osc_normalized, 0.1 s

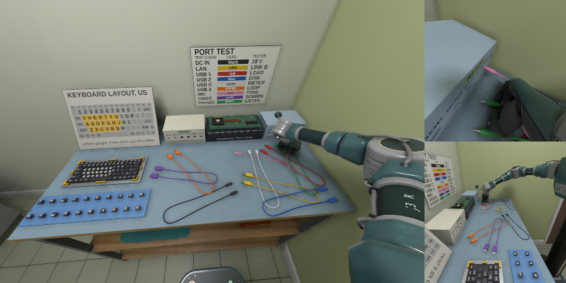R 632 -442 -3, 26 1 -97, -1 -100 -1, 11, tips 18 29 106, 17 67 108, 7 44 75, -10 40 66, -21 40 59. Base. Head -4 45. Camera 135 -10 569, 70 -5 -71, -7 -100 0

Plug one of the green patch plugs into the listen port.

[0.000, 0.000, -0.006, 0.000, 0.000, 0.000, 0.78, 0.000, 0.000, 0.000, 0.000, 0.000, 0.000, 0.000, 0.000, 0.000, 0.000, 0.000, 0.000, 0.000, 0.000, 0.000, 0.000, 0.000, 0.000, 0.000, 0.000]
